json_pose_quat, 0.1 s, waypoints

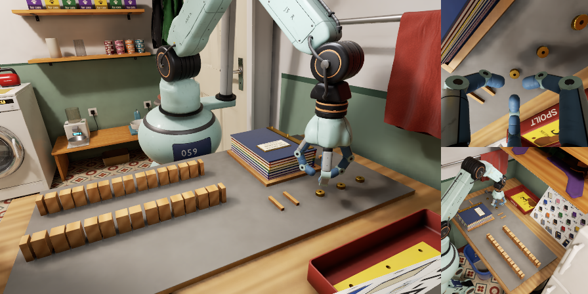R 509 160 56, 0 0 -100, 95 32 0, 30, tips 0 -24 133, 20 11 132, -20 11 132. Base. Camera 884 -243 363, -84 36 -40, 41 91 -4
{"arm": {"position": [0.509, 0.160, 0.056], "rotation": [0.000, -0.583, -0.813, -0.002], "gripper": 0.030, "thumb": [0.000, -0.024, 0.133], "index": [0.020, 0.011, 0.132], "middle": [-0.020, 0.011, 0.132]}, "base": [0.000, 0.000, 0.000]}

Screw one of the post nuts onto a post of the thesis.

{"arm": {"position": [0.509, 0.160, 0.031], "gripper": 0.029, "thumb": [0.000, -0.023, 0.133], "index": [0.019, 0.012, 0.133]}, "base": [-0.001, 0.000, 0.000]}
